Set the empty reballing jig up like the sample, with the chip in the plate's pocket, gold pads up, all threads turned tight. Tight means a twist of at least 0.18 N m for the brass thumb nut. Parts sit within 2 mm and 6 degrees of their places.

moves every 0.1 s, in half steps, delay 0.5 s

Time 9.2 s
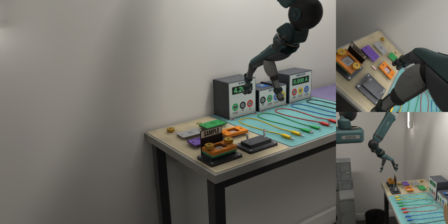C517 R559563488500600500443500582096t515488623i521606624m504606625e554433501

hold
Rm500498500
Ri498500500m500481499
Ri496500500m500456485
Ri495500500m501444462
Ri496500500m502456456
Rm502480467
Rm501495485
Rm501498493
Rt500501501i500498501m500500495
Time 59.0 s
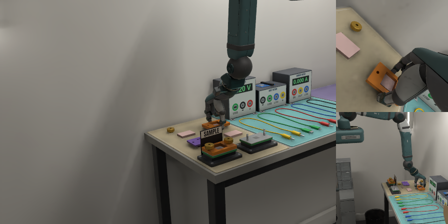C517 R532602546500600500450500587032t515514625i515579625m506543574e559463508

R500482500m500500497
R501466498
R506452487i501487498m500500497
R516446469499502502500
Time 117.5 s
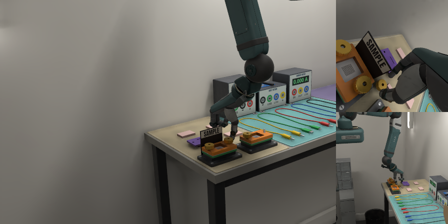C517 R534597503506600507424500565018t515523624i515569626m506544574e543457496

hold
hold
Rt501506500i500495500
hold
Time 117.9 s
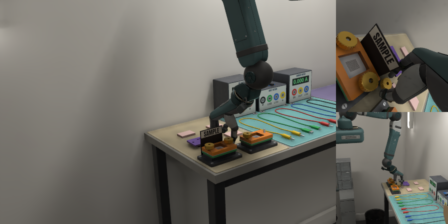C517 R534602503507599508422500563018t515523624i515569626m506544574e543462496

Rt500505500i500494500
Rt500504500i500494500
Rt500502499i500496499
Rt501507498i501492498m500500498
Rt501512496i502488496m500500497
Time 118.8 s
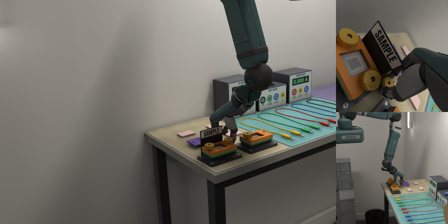C517 R534603503507599508422500563011t515528625i515564626m506544574e543463496

R500468500m500500497
R504452499
R521440500500504500500m500500497
R541438502500510500500
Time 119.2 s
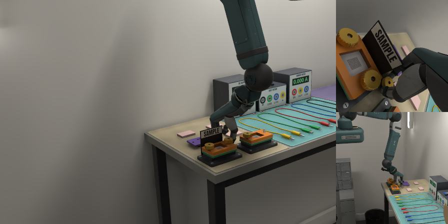C517 R534603503507599508422500563010t515529624i516563625m506544571e543463496

R567456506500518500500m500500497
R590478507500524500500
R600492508500528500500
R598500507500528500500t502513496m500501498
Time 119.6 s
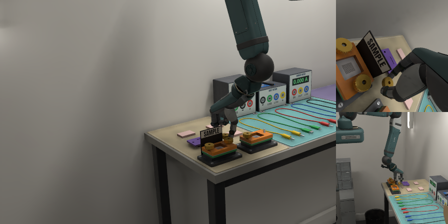C517 R535595503507599508423500563010t515529624i516563625m506544567e543457496

R572514505500522500500
R541524504500512500500
R518518503501504498500
hold
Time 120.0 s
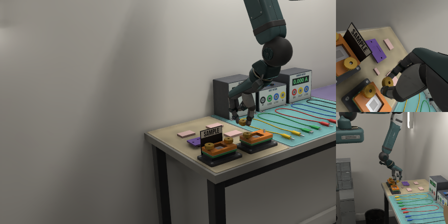C517 R550586503507599507433500574010t515529624i516563625m506544564e551450502

hold
hold
hold
hold
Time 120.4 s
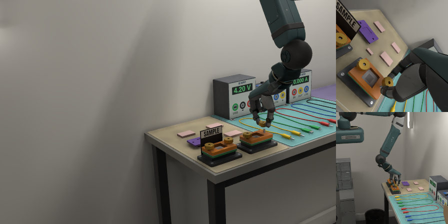C517 R563590504508599506443500582010t515529624i516563625m506545563e562455510

R500502500502498501500
R500502500504498499500
R500502500504498499500
R500504500
R500506500
R500508500500500500500
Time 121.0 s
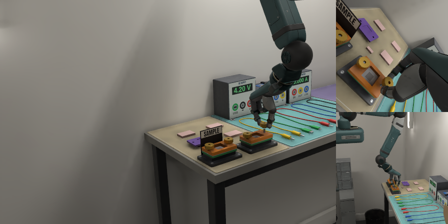C517 R564590504509599506443500582010t515529624i516563625m506545563e563456510

R500508500
R500506500
R500506500
R500506500
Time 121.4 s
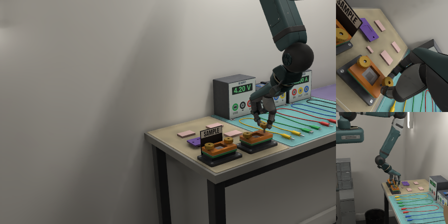C517 R564591504509599509442498581010t515529624i516563625m506545563e563457510

hold
hold
Rt501510498i501490497
Rt500503499i500497499
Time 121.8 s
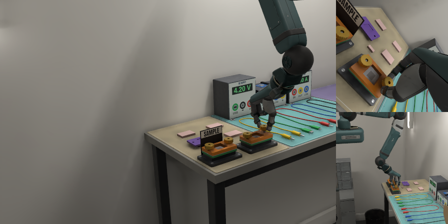C517 R564592504509599509442498581010t515529624i516563625m506545563e563459510

Rt500499500i500501500
Rt500497500i500503500
Rt500497500i500503500
hold
Rt500499500i500502500m500500501
Rm500499505
Rm500498507
R500502500497506503500m500498508
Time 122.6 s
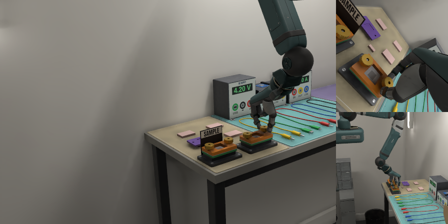C517 R564593504509599509442498581013t515527624i515565626m506545563e563460510

R502502501494512506500m500500506
R502500501493516508500m500501505
R502500501493518510500m500500502
R502500501493518510500m500500502
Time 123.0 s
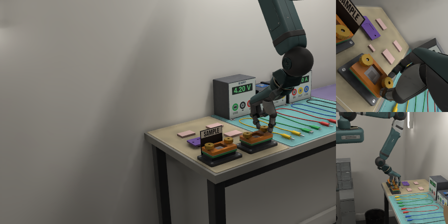C517 R564593504509599509442498581016t515525624i515568625m507544565e563460510

R499500498494512506500
R480500490497498503500
R465500479499488502500
R481500465500488500500
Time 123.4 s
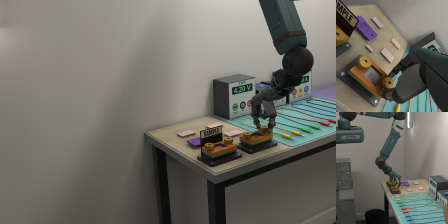C517 R563593504504600504450499586016t515525624i515568625m507544573e564460510

R510500461
R526500496500508500500
R535500529500518500500
R546500527500520500500
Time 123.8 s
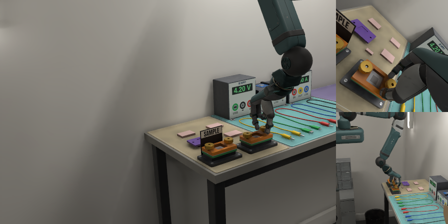C517 R561593503500600500453500589016t515525624i515568625m507543574e563459510

R557500513498520499500
R526502537498512499500i499492499
R482500566500502500500i500493499
R460500534501492498500i500499500
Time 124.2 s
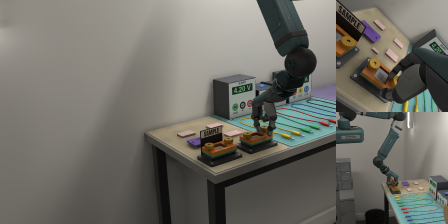C517 R563593499500600500454499589016t515525624i517568626m507543574e561461509

R462500482500484500500
R453498475500482500500
R448498486500482500500t510503501
R478500464502488501500t510509500
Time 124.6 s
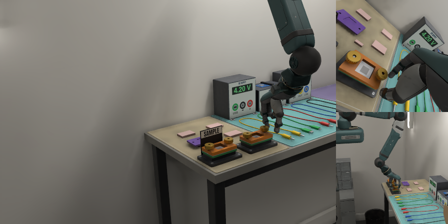C517 R569593507500600500464500593016t515525624i515568626m507543574e570460513

R520500435t506510499
R540500466499508502500t501503500
R541500517499518502500t498500500
R547500525500520500500t497498500
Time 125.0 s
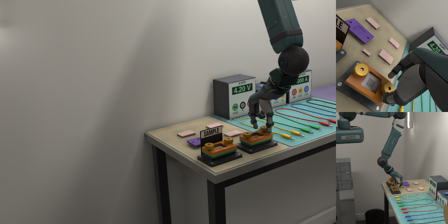C517 R560593506500600500453501588024t511517625i515568626m507543574e563458510

R556502515498520499500
R526502537498512499500i499492499
R483500564500502500500i500494499
R460498534501492498500i500498500
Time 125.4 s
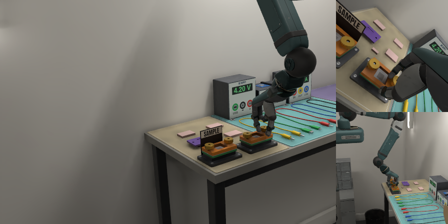C517 R563593499500600500454499589014t518527624i517569626m507543574e561461509

R461500484501484498500i500500499
R453498475500482500500i500501500
R448498484500484500500t510503500
R478500464502488501500t510509500
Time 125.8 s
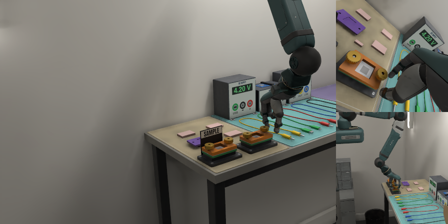C517 R569593507499600500464500593016t515525624i515569626m507543574e570460513

R519500437t506510499
R539500468499508502500t501503500
R541500517499518502500t498500500
R547500525500520500500t497498500
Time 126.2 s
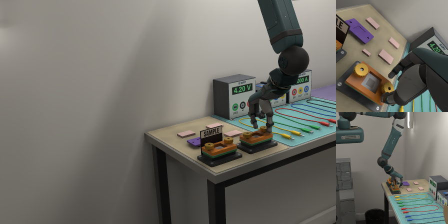C517 R560593506500600500454501589024t510517625i515568625m507543574e563458510

R557502513498520499500
R526500537i499492499
R483500564500502500500i500494499
R460500534501492498500i500498500
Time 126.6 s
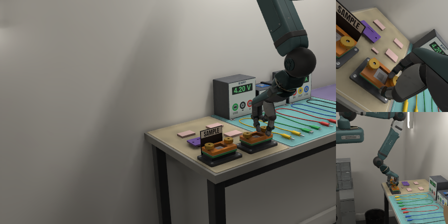C517 R563593499500600500454499589014t518527624i516569626m507543574e561461509

R459500483501484498500
R453498475500482500500i500501500
R448498484500484500500t510503501
R478500464502488501500t511508500
